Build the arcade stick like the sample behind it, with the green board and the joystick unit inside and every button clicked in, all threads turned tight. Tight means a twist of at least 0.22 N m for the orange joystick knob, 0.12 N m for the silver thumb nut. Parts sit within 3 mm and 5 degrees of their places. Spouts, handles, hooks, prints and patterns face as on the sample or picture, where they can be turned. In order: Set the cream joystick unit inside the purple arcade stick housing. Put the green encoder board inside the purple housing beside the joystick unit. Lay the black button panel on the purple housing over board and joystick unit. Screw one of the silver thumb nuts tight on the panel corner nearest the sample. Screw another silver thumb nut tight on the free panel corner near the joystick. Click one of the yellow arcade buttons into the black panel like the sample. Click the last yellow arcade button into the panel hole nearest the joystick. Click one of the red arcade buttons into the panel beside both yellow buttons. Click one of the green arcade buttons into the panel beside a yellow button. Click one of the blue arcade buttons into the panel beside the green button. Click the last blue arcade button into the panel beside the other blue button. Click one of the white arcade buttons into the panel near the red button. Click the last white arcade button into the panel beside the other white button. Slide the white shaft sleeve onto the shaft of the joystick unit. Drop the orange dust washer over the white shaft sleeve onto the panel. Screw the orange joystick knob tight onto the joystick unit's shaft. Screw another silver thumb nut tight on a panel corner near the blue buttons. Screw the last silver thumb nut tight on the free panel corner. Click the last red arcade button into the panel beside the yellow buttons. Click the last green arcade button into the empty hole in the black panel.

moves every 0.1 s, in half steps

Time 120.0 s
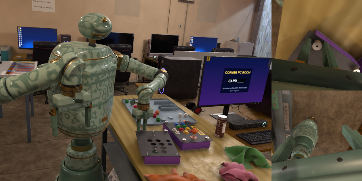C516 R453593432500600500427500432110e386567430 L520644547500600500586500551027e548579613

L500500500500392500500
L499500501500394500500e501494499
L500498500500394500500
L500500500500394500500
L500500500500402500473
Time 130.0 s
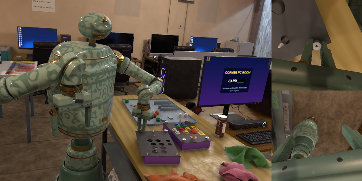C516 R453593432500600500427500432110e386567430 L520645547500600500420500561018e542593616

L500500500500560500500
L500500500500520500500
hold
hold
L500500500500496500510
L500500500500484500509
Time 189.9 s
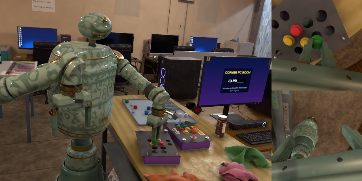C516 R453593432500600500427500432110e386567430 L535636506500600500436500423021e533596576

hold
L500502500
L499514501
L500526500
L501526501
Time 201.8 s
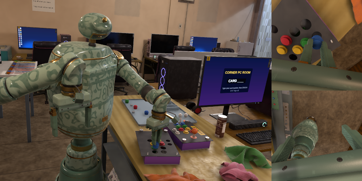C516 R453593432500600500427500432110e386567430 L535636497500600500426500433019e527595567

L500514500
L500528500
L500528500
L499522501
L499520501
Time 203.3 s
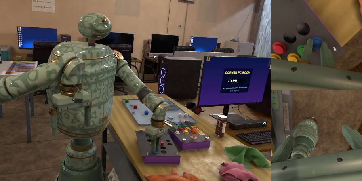C516 R453593432500600500427500432110e386567430 L535645497500600500426500433019e524599567

L500494500
hold
hold
hold
hold
L500496500500500500510
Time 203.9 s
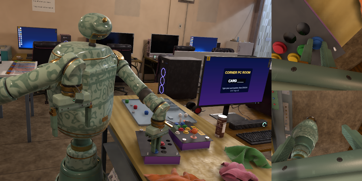C516 R453593432500600500427500432110e386567430 L535645497500600501426500433019e525599567

L500494500500500500508
L500474500500496500500
L501454507500492500505
L506440533500486500500
L513436560500478500500
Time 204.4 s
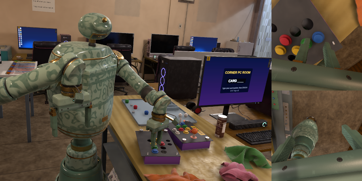C516 R453593432500600500427500432110e386567430 L536636499500600500430500429032e529596570

L519450584500474500500
L522470601501472501500e552488592
L520488608503470503500e543492600
L522496609501468501500e535492605
L520498611501466501500e526490608
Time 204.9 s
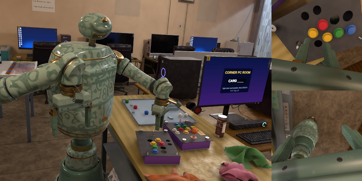C516 R453593432500600500427500432110e386567430 L541628523500600499449500414032e541593595

L517500611503466503500e516490609
L515502611503466503500e505490609
L512502611503464500500e498488610
L507502612501464501500e489486613
L506502613501464501500e479484614
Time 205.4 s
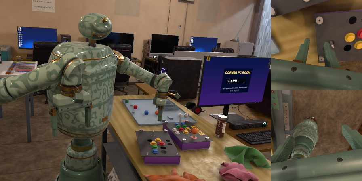C516 R453593432500600500427500432110e386567430 L545628556500600499484499401032e542590626

L503500613501464501500e469480610
L499500612501464501500
L495502610501464501500
L493502612501464501500
L491500612501464501500
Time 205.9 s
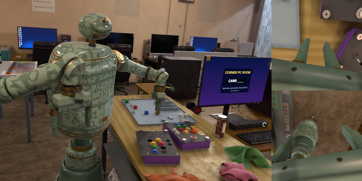C516 R453593432500600500427500432110e386567430 L544628587500600500518500402032e529582657

L486500610503466500500
L482500609503468500500
L481500607501468501500
L479500606500468500500
L478502607500470500500
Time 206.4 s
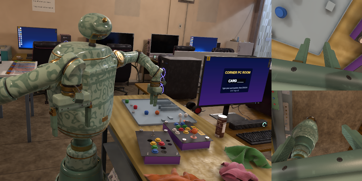C516 R453593432500600500427500432110e386567430 L539628617500600501548500412032e508554678

L477508606500472500500
L477518603500472500500
L480538589500478500500
L484552570500484500500e477492505
L491552542
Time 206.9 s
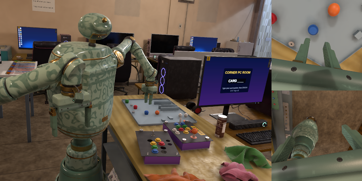C516 R453593432500600500427500432110e386567430 L533636642500600500566500425032e493535681

L497540514
L499522501
hold
hold
hold
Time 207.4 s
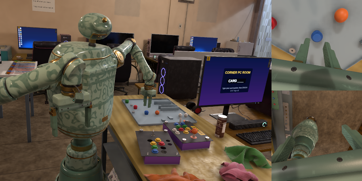C516 R453593432500600500427500432110e386567430 L533642644500600501567500425032e495538681

Le497508503
Le490518507
Le484524510
Le480530511
Le481528510
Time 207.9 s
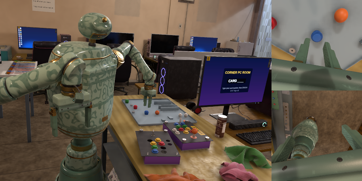C516 R453593432500600500427500432110e386567430 L533642644500600501567500426032e491543683

Le483530508
L500498500e484528507
Le480530508
Le481530507
Le483530505
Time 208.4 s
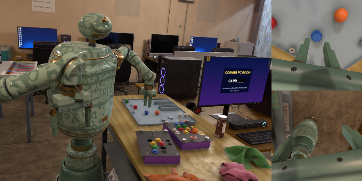C516 R453593432500600500427500432110e386567430 L533642644500600500567500426032e486551685

Le484530504
Le486530503
Le490522501
hold
L500500500
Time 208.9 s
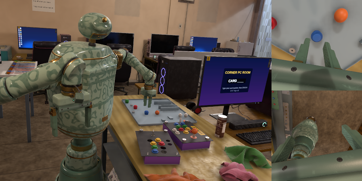C516 R453593432500600500427500432110e386567430 L533642644500600500567500426032e483557686

hold
hold
L500512500
L500526500
L500532503
L499534501
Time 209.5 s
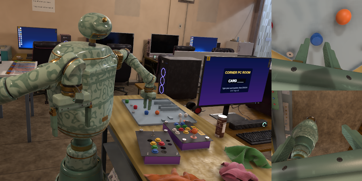C516 R453593432500600500427500432110e386567430 L533648644500600500567500426032e485557686

L499528499
L500520500e507510499
L500510500
L499502501
hold
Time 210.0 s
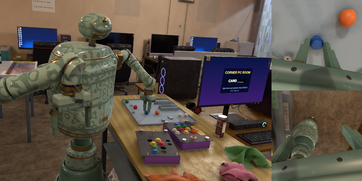C516 R453593432500600500427500432110e386567430 L533652644500600500567500426032e487559685

L500500500501500501468
hold
hold
hold
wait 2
L500476500
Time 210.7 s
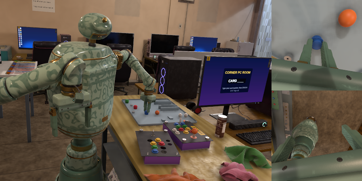C516 R453593432500600500427500432110e386567430 L533651644499600501567501426021e488559685

L500450497
L502430482500502500500
L508422462500506500500
L517440434501512501500
L522464410501516501500
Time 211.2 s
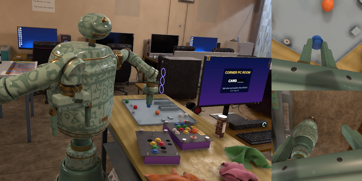C516 R453593432500600500427500432110e386567430 L536634633500600502562501422021e489557685

L523478397500518500500
L522486393497518500500
L522492393499518501500
L522494393500520500500
L521494394499522499500e599508424
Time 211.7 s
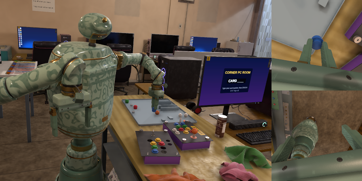C516 R453593432500600500427500432110e386567430 L542631603499600501547502412021e518561672

L519494396499522499500
L515494394499520499500
L512494394497520500500
L512494394497522500500
L511494393499522501500
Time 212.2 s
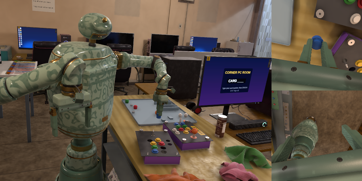C516 R453593432500600500427500432110e386567430 L547630574500600501528501404021e541562647

L508494393499522499500
L505494393499522499500
L502494393499522499500
L502494393497522500500
L501494394497520500500
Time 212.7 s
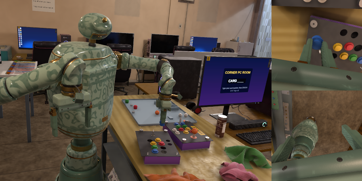C516 R453593432500600500427500432110e386567430 L548628543500600501507501400021e550563617

L498494394499520499500
L497494392499520499500
L495496394497518500500
L495500394497518500500
L494504395499518499500
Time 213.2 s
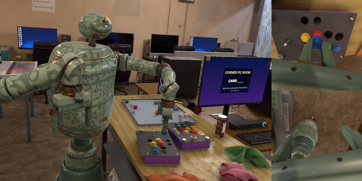C516 R453593432500600500427500432110e386567430 L547628513499600501489501401021e548565588

L494514401499512499500
L495526414499508499500
L498532446
L500534480
L504522499
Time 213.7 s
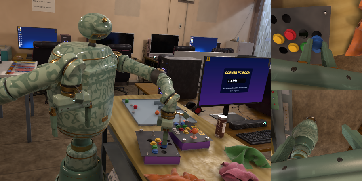C516 R453593432500600500427500432110e386567430 L546635498500600501484501401021e539571568

hold
L501500501
hold
L501502501
L500514503
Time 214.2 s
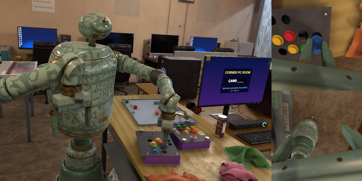C516 R453593432500600500427500432110e386567430 L546636498500600501484501401021e539571569

L499526501
L499528501
L499522501
L500520500
L500522500
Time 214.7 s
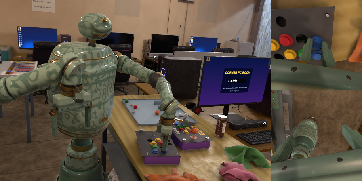C516 R453593432500600500427500432110e386567430 L546643498500600501484501401021e537576568

L500522500
L501522501
L500522503e497506503
L500526503
L500528503500500500500
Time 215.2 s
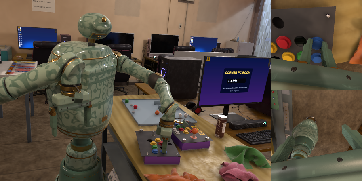C516 R453593432500600500427500432110e386567430 L546645498500600500484500401021e537577567

hold
hold
L500512503
L500498503
L500496503
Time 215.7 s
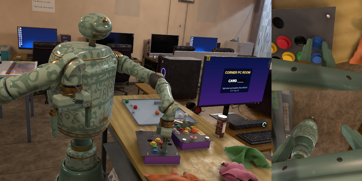C516 R453594432500600500427500432110e386567430 L546645498500600500484500401021e537577568

hold
hold
hold
hold
L499496501500500500510
L500494500500500500508
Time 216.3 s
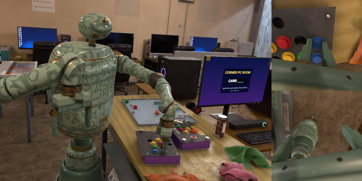C516 R453593432500600500427500432110e386567430 L546645498500600500484500401031e537577568

L500476500500498500500
L501456504500494500497
L509440527500484500500
L520434553500478500500
L531448576500474500500
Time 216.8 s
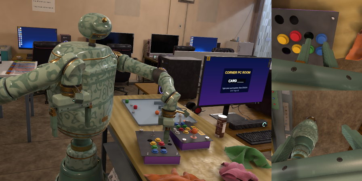C516 R453593432500600500427500432110e386567430 L548633503501600500494500400027e543569575

L538468591500470500500
L539484598501468501500e532476594
L540494600501468501500e523480594
L540500600501466501500
L540500603501466501500
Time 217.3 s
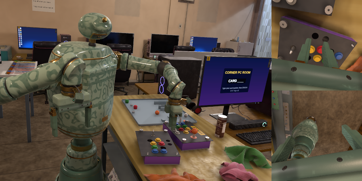C516 R453593432500600500427500432110e386567430 L559628529501600499524499403027e550563601

L540500603501466501500
L540500600501464501500
L540500600500464500500
L540500600500464500500
L539500598501464501500
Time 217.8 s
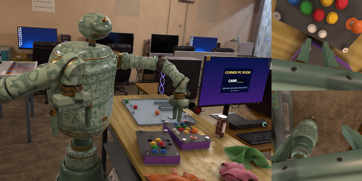C516 R453593432500600500427500432110e386567430 L570628558501600499555499417027e549562626

L539500598501464501500
L540500597500464500500
L540500597500466500500
L539500598503466500500
L539500598503464500500
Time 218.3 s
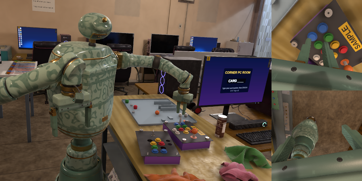C516 R453593432500600500427500432110e386567430 L581628585500600500580500440027e542561645

L540498597500464500500
L539498598500466500500
L539500598500468500500e478492535
L539500598501468499500
L540500597501468499500
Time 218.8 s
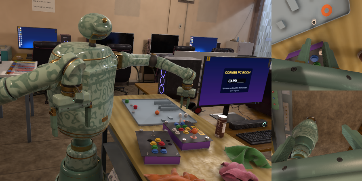C516 R453593432500600500427500432110e386567430 L592628613500600500595500470027e535560656

L540502597500470500500
L540510597500472500500
L538522594501472499500
L532540580501478499500
L526554561501486499500
